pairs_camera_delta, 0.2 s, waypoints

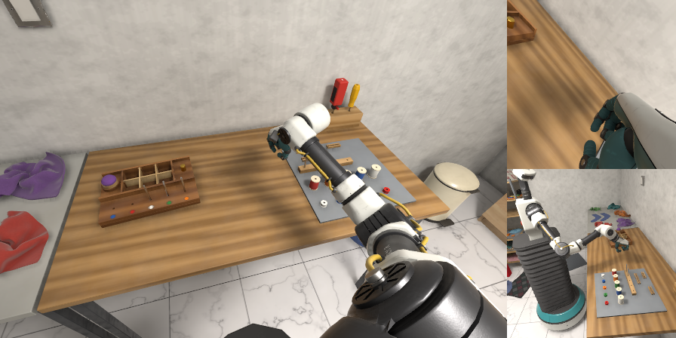R 80 -48 818, -2 70 71, -52 -62 59, 5, tips 17 32 106, 18 62 108, 7 44 74, -10 40 66, -21 39 59. Base. Head -37 43. Camera 1452, 2 -71 -70

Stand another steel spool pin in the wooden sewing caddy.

position x=+53 y=-6 z=+16 rotation rx=-0.7 ry=+3.9 rz=+3.9 grip=+1 thumb thumb_x=+0 thumb_y=+0 thumb_z=+0 index index_x=+0 index_y=+0 index_z=+0 middle middle_x=+0 middle_y=+0 middle_z=+0 ring ring_x=+0 ring_y=+0 ring_z=-1 little little_x=+0 little_y=+0 little_z=+0 | base forward=+0 left=+0 turn_left=+0.0 | head pan=+0.1 tilt=+0.0
